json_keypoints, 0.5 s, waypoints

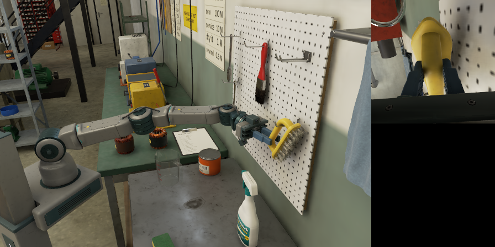R 340 -812 396, -43 -90 -6, 90 -43 2, 26. Camera -517 -1040 861, 76 50 -42, 53 -84 -5
{"arm": {"points": [391.1, -703.7, 402.5, 319.1, -802.1, 395.2, 360.3, -821.7, 396.1]}}

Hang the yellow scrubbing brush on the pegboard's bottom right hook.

{"arm": {"points": [389.6, -704.3, 402.0, 299.5, -794.1, 394.3, 376.8, -831.0, 396.0]}}
